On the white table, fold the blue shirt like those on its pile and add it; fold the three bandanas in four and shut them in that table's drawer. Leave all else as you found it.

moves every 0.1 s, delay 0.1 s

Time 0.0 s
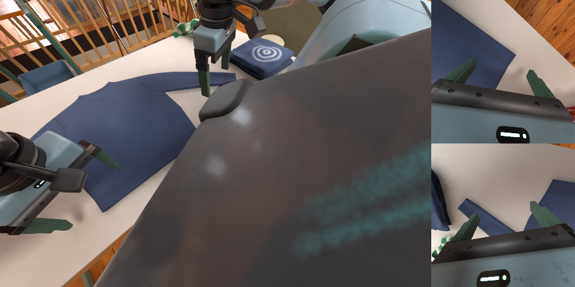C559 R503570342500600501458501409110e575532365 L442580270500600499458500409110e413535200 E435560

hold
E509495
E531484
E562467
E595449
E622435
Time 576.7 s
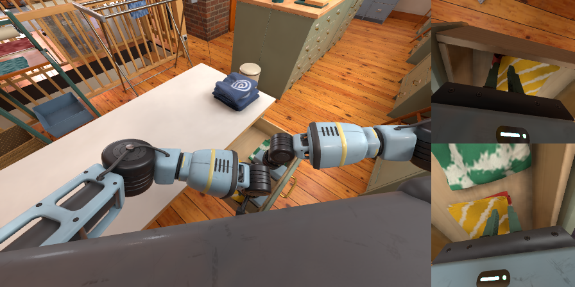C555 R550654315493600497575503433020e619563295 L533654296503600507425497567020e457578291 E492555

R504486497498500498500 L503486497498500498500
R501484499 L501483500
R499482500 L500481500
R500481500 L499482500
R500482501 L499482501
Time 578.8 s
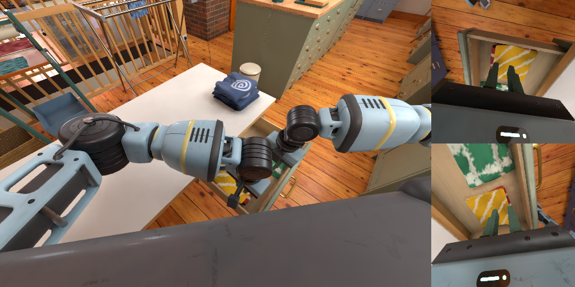C555 R554627317492600499564505423020e628551290 L523624297505600505431499572020e443562297 E492555

R515487500503515503500 L469478501499507501500
R514489500503515503500 L469479501499507501500e470483501
R514491500503515503500 L469480501500507501500
R514493498503515503500 L468481499500506501500
R513496496503514503500 L467483498499506501500
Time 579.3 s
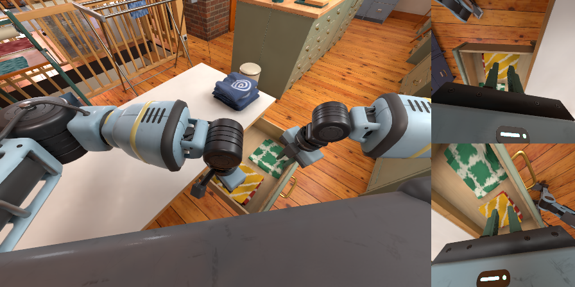C555 R562621317487599508539513409020e637549278 L505613297504600505441499580020e426554297 E492555

R513499496502514504500 L467484499499506501500
R513500495500514505500 L467485499499505502500
R513501494499514505500 L467485497499504502500
R513501494499513505500 L466486497499504501500
R513502494500513505500 L465487496498504501500e467488486
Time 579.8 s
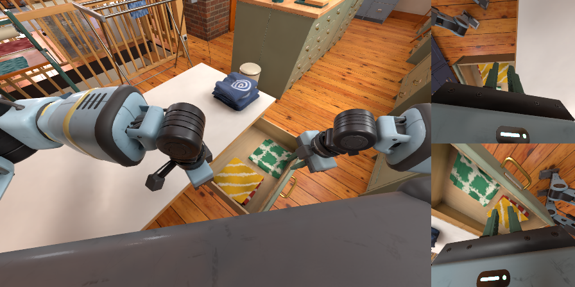C555 R569621314481597514512516402020e643549266 L487604296503600503449499586020e408549292 E492555

R514503493500514505500 L465487496498503501500
R514504492500514505500 L465488495499504501500
R514504492500514506500 L464489494499504501500
R513506492499514506500 L463490494499504502500
R513508491499513505500 L464491494499504502500
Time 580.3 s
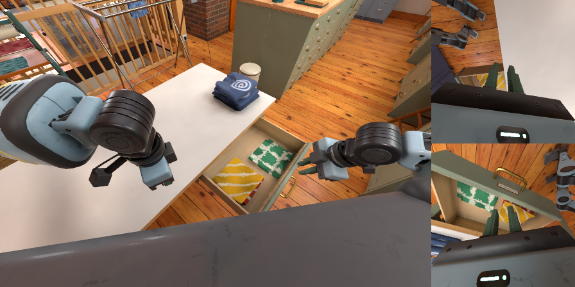C555 R577623310476595519484515402020e648547253 L467598293501600501455499589020e390544281 E492555

R511507492500510504500 L471493495499503501500
R508505494500507503500 L479495496499502500500
R504503497500504502500 L489498498
hold
hold
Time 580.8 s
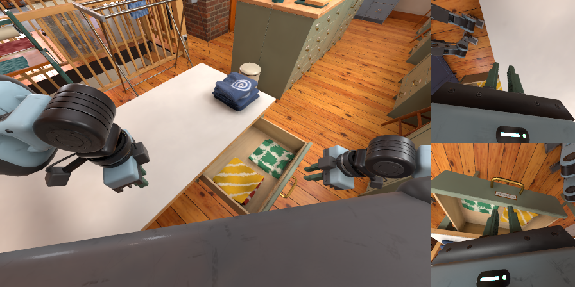C555 R581626307473594522472514405020e649546246 L457595291501600500458500591020e382544274 E492555

hold
R502505497499503500500
R504510494499506502500
R507517491499510504500
R508521489498512504500
